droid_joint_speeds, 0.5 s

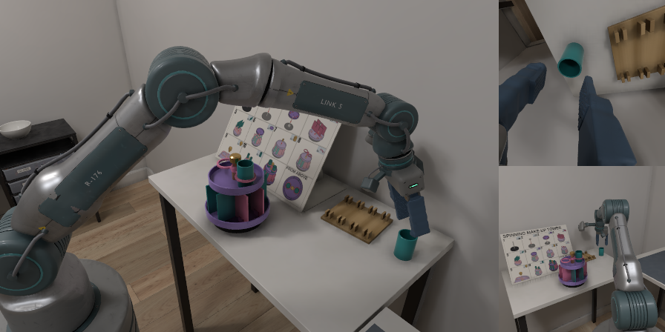R joints 24 42 66 -1 51 5, 722 -309 898, 30 -15 -94, 47 88 1, 50. Torso joints 21. Base. Camera 98 -618 1370, 49 72 -49, 82 -57 -2

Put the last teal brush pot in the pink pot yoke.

[0.01, 0.04, -0.04, 0.01, 0.00, -0.03, 0.45, 0.000, 0.000, 0.000, 0.000]
